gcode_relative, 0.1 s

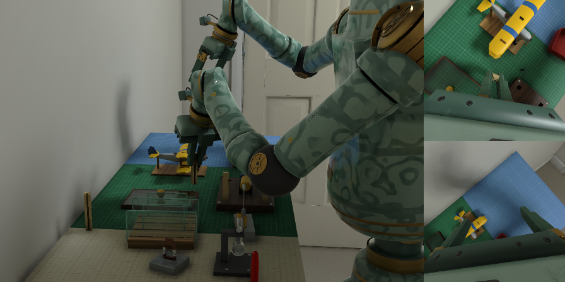R 452 -427 235, 41 -20 -89, -44 -90 -1, 110. L 450 -137 75, 20 -39 -90, -90 -44 -1, 11. Base. Camera 324 1059 429, 7 -97 -25, -100 -7 1

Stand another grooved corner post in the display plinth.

T2 G91 G1 X-0.7 Y-0.2 Z20.2 A0.0 B0.0 C0.0 S0.0
